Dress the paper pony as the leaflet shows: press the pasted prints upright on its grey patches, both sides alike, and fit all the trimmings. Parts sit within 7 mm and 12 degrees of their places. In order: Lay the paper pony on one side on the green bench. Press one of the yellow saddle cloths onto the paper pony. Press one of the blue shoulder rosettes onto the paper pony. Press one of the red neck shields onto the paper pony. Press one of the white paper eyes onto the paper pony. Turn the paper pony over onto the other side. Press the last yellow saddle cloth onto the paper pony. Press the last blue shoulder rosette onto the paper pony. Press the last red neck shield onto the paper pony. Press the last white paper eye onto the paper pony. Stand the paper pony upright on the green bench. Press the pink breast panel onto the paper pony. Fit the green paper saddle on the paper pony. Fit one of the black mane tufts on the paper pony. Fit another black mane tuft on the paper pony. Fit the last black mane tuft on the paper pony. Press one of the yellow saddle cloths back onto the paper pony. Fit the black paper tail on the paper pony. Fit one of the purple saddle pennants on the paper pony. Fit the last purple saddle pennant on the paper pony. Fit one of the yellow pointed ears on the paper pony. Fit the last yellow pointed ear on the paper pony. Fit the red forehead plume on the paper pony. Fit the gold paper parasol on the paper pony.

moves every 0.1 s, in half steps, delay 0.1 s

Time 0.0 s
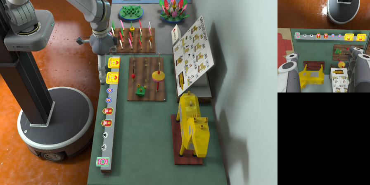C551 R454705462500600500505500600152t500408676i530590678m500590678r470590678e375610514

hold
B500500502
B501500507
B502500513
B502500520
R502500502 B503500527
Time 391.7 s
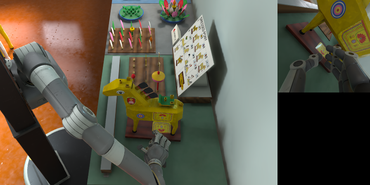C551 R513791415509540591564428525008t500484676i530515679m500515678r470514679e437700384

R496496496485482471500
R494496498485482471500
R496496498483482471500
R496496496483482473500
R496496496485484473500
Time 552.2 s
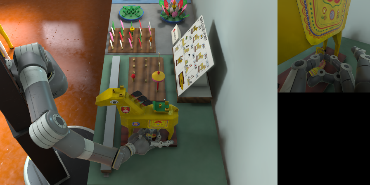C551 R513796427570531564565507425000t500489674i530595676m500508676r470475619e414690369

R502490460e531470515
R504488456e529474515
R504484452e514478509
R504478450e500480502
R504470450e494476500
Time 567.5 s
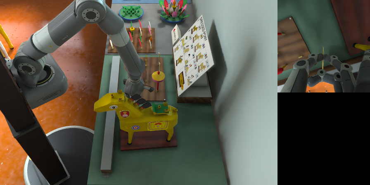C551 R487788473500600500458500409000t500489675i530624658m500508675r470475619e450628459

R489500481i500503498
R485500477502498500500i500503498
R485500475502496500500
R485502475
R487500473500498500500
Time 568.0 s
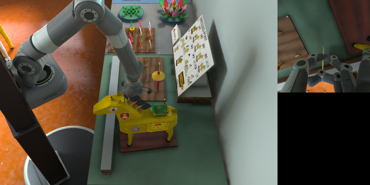C551 R484788470501600500461500408000t500489675i530620661m500508675r470475619e449627456

R487500473
R487500473500498500500
R489500473500496502500
R489500473
R491500474500498500500
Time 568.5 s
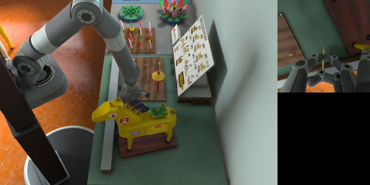C551 R481788463500600500464500407000t500490675i530619662m500509676r470475619e448626453

R491500472500496500500
R493500472
R493500472500498500500
R495500474500496500500
R495500476
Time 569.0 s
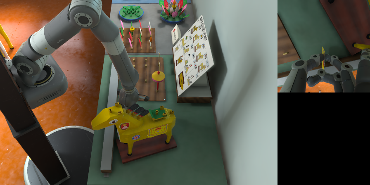C551 R479788457500600500466500406000t500491674i530619662m500510676r470475619e447625448

R497500484
hold
hold
hold
R493480512500498500500i500503498
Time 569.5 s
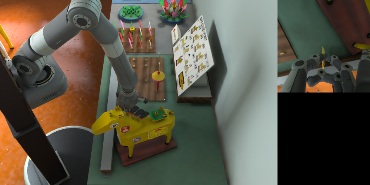C551 R479788454500600500467500406000t500491674i530620661m500510676r470475619e447625446

R489458528498498500500
R488440540492492496500i500502498
R492432546486482491500i500504497
R496428546480478491500i500504496e436448585
R502432540476478491500t500507497m500493498e438458581
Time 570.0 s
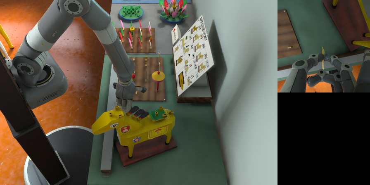C551 R477776461504600495474496403000t500490674i530624658m500509675r470475619e437615456

R511440533472478495500
R519448525470478497500
R527456517468480499500
R530466509468482501500
R536478502468482503500
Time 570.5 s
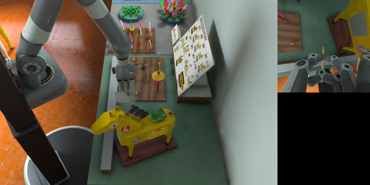C551 R480760469513595472493473404000t500490674i530622660m500509676r470475619e424608475

R540486494466484502500
R543494488466484502500
R543502484468484503500
R543510478468482501500
R541516474468482501500
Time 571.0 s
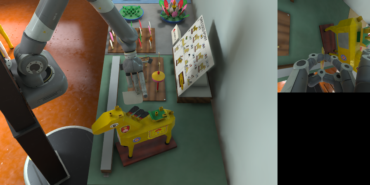C551 R491756466517584448509446416000t500490674i530621660m500509676r470475619e429614487

R539520472468480499500e532548549
R537524470472478497500
R529524471476478497500
R521522475482480497500
R515518481486486495500
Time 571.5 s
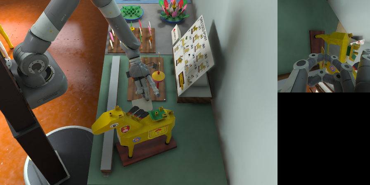C551 R502761458529567432522426437000t500490674i530621660m500509676r470475619e436626500

R511514484490490496500
hold
hold
R498500500500498500500
R500502500
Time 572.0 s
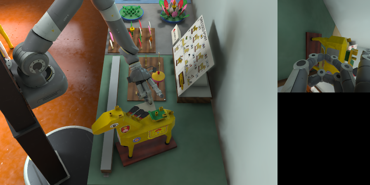C551 R504763455536561430525421444000t500490674i530621660m500509676r470475619e438631505

hold
hold
hold
R505498484502502500500
R511498470504502502500
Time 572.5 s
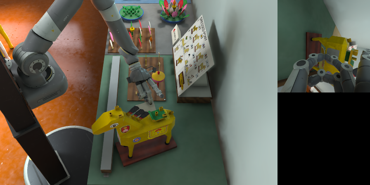C551 R504764455537561430526421444000t500490674i530621660m500509676r470475619e438631505

R514498465
R511496470498500500500
R509492476488500495500
R507492480480500491500
R507496484474500489500
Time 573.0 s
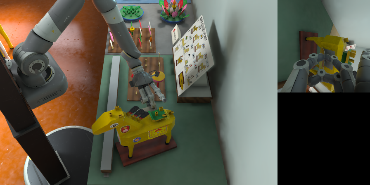C551 R507762447537558427524419447000t500490674i530621660m500509676r470475619e440632503

R505500488472500489500
R504504490470500489500
R502504490468500489500
R502506492466500488500
R502508494466500488500
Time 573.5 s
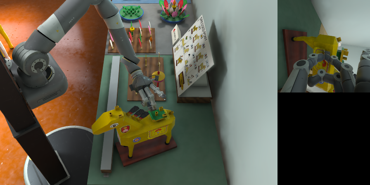C551 R509762443541533415515405471000t500490674i530621660m500509676r470475619e441648517

R500510496469500487500
R500510498469500487500
R500510498470500489500
R500510498474498491500
R500508498480498493500
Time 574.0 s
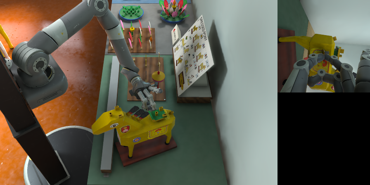C551 R509764442543503410504400499000t500490674i530621660m500509676r470475619e441672529

R500504500486500495500
R500502500492500498500
hold
hold
hold
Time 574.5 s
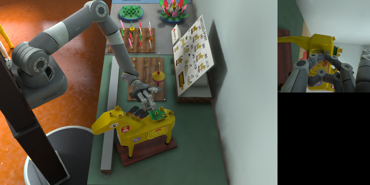C551 R509764442544493410500400508000t500490674i530621660m500509676r470475619e440683532

Rt500495500i500503498m500499501
Rm500497501
hold
Rt500497500i500503497m500499501
Rm500502502
Rt500498499m500505502
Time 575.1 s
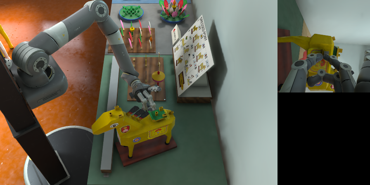C551 R509764442544493410501400508000t500485676i530624657m500507677r470475619e440683532

Rt500500498i500501499m500506502
Rm500504500
Rm500503500
Rm500501499
Rm500499499
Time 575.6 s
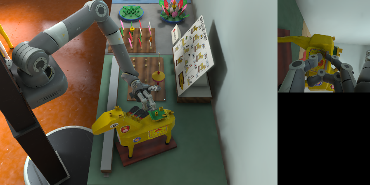C551 R509764442544493410501400508006t500483674i530626656m500513679r470475619e440683532

Rm500496498
Rt500502501m500501499
Rt500509498m500503500
Rm500504500
Rt500510497m500504500
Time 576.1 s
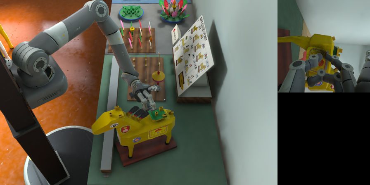C551 R509764442544493410501400508004t500486675i530626656m500513678r470475619e440683532

Rt500509497m500503500
Rt500509497m500501501
Rt500508497m500498501
Rt500508497
Rt500504497m500496500
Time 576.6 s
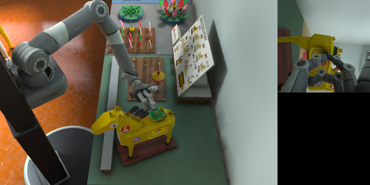C551 R509764442544493410501400508000t500499669i530626656m500519679r470475619e440683532

Rt500497500m500494498
Rt500495501m500492498
Rt500495501
hold
Rt500497500m500499499r500502505
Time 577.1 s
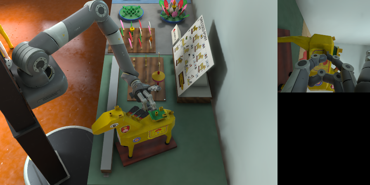C551 R509764442544493410501400508000t500497669i530626656m500516679r470475619e440683532

Rt500496500m500501499
Rt500495501m500502499r500502505
Rt500498500r500503505
Rt500503498r500503505
Rt500506497m500499500r500503505
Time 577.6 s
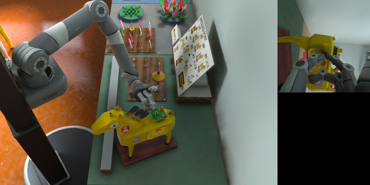C551 R509764442544493410501400508001t500491672i530626656m500516678r470477625e440683532

Rt500506498m500497500r500503505
Rm500495500r500503505
Rt500506500r500503505
Rm500495499r500503505
Rt500506500m500494498r500504505
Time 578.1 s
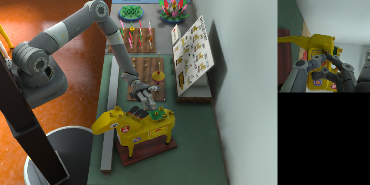C551 R509764442544493410501400508000t500496671i530626656m500516679r470481633e440683532

Rt500504500m500495498r500504505
Rt500502500m500495498r500504505
Rt500501500m500495498r500503504
R500500498500498498500
R500500496502494498500e502498498
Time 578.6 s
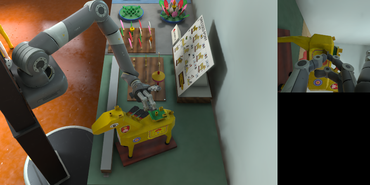C551 R509764442544493410501400508000t500498672i530626656m500517680r470487640e440683532

R500500496502492498500e500498500
R500500496502492498500
R502500496502494498500
R500498496502494496500
hold
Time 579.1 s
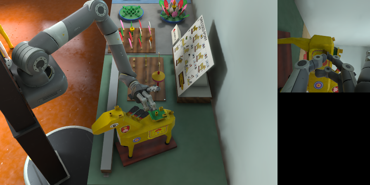C551 R510764442549494413498400506000t500498672i530626656m500517680r470487641e439682532

R500500496500496498500
R500500496500496498500
R500500496500496500500
R500500496500496500500
hold
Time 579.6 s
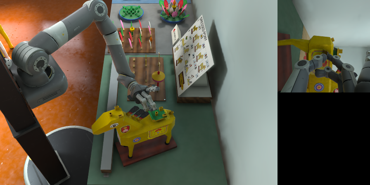C551 R510764441552493415496400505000t500498672i530626656m500517680r470487641e438683533

hold
hold
hold
R500498496500502502500
R498498496
R498498496500500502500
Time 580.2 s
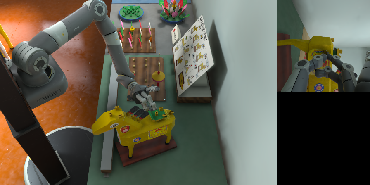C551 R510764441553493415496400506000t500498672i530626656m500517680r470487641e438683533

R496498498
R496498498500500502500
hold
hold
Rt500497498m500496498r500498501
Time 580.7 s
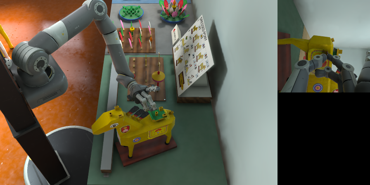C551 R509764441553494416498400506000t500498672i530626656m500517680r470487641e438682533

Rm500495498r500504505
Rt500497498
Rt500498499m500494498r500504505
R498500498t500499500m500494498r500503504
Rt500501501r500503503
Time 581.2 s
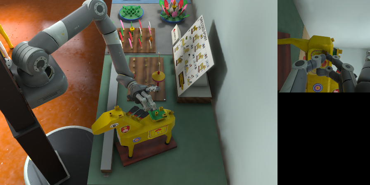C551 R509764441553494416498400506000t500495670i530626656m500515678r470491646e438682533

Rt500506500m500496498r500502503
hold
hold
Rt500501500m500498499r500497500
Rm500497499r500501502
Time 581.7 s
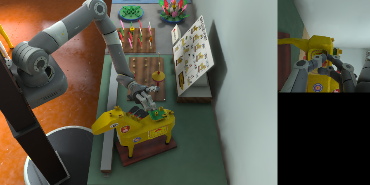C551 R509764441553494416498400506000t500497671i530626656m500516679r470493650e438682533

Rt500499501m500495498r500502503
Rt500498501m500493497r500503503
Rt500497501r500502503
Rm500493497
Rt500497501r500501502
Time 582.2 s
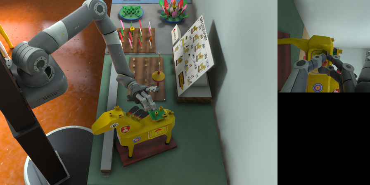C551 R509764441553494416498400506000t500496672i530626656m500516678r470495653e438682533

hold
hold
Rt500506498m500501501r500501502
Rt500509497
Rr500501502
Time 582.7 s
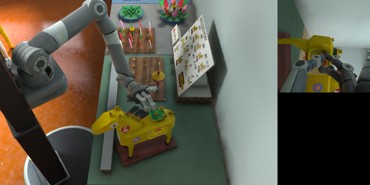C551 R509764441553494416498400506000t500494672i530626656m500514678r470496655e438682533

Rt500508497m500498500r500501502
Rt500505498m500494498r500501502
Rt500502499m500492497r500501502
Rt500498500r500501502
hold
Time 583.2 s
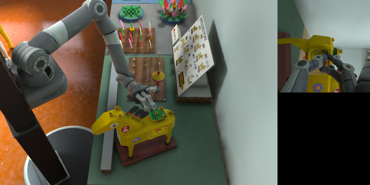C551 R509764441553494415498400506000t500499671i530626656m500518680r470497659e438682533

hold
Rt500498500m500495498r500506504
Rt500497501m500494498
Rt500496502r500506504
Rm500493497r500506504
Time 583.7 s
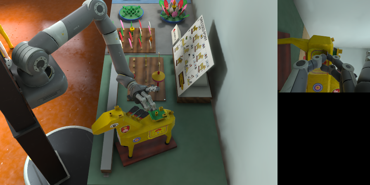C551 R509764441553494415498400506000t500496671i530626656m500516679r470502663e438682533

Rt500498502r500506503
Rt500501501r500506503
Rt500504500r500507503
hold
hold
